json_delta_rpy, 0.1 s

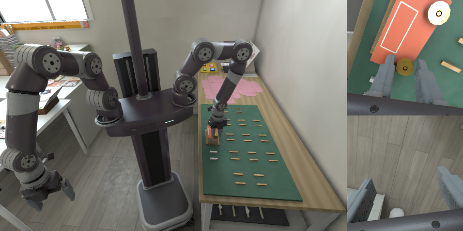R 341 -410 1034, 0 0 -100, 0 100 0, 94. L 108 367 876, -1 0 -100, 15 99 0, 33. Base. Camera 792 -99 1621, -77 23 -59, 33 94 -5

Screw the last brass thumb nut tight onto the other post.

{"left": {"position": {"x": 0.5, "y": 0.0, "z": -0.2}, "rotation": {"roll": 0.0, "pitch": 0.0, "yaw": 11.9}}}
